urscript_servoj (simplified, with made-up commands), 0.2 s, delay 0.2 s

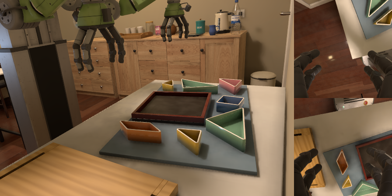R joints -4 -39 93 61 111 158 32, 420 -173 209, -1 0 -100, 13 99 0, 97, tips 18 -58 147, 18 55 147, -18 55 147, -18 -55 147. L joints 31 -31 89 58 111 158 152, 392 390 209, 0 1 -100, -30 -95 -1, 97, tips 18 58 147, 18 -55 147, -18 -55 147, -18 55 147. Torso joints 734. Base. Camera 858 -658 318, -50 80 -33, 86 50 -9
right: servoj([-0.0728, -0.6732, 1.6264, 1.0668, 1.9346, 2.7633, 0.5656])
right: rq_move(58)
right: set_thumb([0.018, -0.058, 0.147])
right: set_index([0.018, 0.055, 0.147])
right: set_middle([-0.018, 0.055, 0.147])
right: set_ring([-0.018, -0.055, 0.147])
left: servoj([0.5495, -0.5356, 1.5486, 1.0210, 1.9406, 2.7514, 2.6570])
left: rq_move(59)
left: set_thumb([0.018, 0.058, 0.147])
left: set_index([0.018, -0.055, 0.147])
left: set_middle([-0.018, -0.055, 0.147])
left: set_ring([-0.018, 0.055, 0.147])
set_torso([0.734])
set_base([0.000, 0.000, 0.0000])

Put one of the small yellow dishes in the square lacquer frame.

right: servoj([-0.0396, -0.0195, 1.2760, 0.7077, 2.0960, 2.5765, 0.9232])
right: rq_move(111)
right: set_thumb([0.018, -0.047, 0.147])
right: set_index([0.018, 0.038, 0.147])
right: set_middle([-0.018, 0.038, 0.147])
right: set_ring([-0.018, -0.038, 0.147])
left: servoj([0.2184, -0.6581, 1.5849, 1.0995, 1.9658, 2.7305, 2.5098])
left: rq_move(112)
left: set_thumb([0.018, 0.047, 0.147])
left: set_index([0.018, -0.038, 0.147])
left: set_middle([-0.018, -0.038, 0.147])
left: set_ring([-0.018, 0.038, 0.147])
set_torso([0.732])
